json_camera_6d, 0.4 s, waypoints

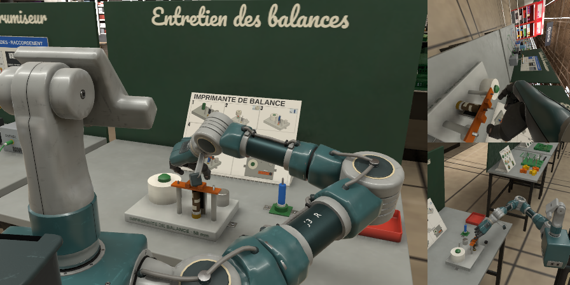R -54 81 998, 23 52 82, -93 -13 35, 39, tips 15 9 124, 15 84 125, 6 44 74, -10 40 66, -21 39 60. Base. Camera 572, 0 -94 -33
{"arm": {"position": [-0.054, 0.081, 0.998], "rotation": [-0.289, 0.843, -0.453, -0.929, -0.133, 0.346], "gripper": 0.039, "thumb": [0.015, 0.009, 0.124], "index": [0.015, 0.084, 0.125], "middle": [0.006, 0.044, 0.074], "ring": [-0.010, 0.040, 0.066], "little": [-0.021, 0.039, 0.060]}, "base": [0.000, 0.000, 0.000]}

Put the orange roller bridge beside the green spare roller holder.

{"arm": {"position": [-0.050, 0.104, 1.017], "rotation": [-0.272, 0.849, -0.452, -0.934, -0.121, 0.335], "gripper": 0.039, "thumb": [0.015, 0.010, 0.124], "index": [0.015, 0.084, 0.125], "middle": [0.006, 0.044, 0.074], "ring": [-0.010, 0.040, 0.066], "little": [-0.021, 0.039, 0.059]}, "base": [0.000, 0.000, 0.000]}
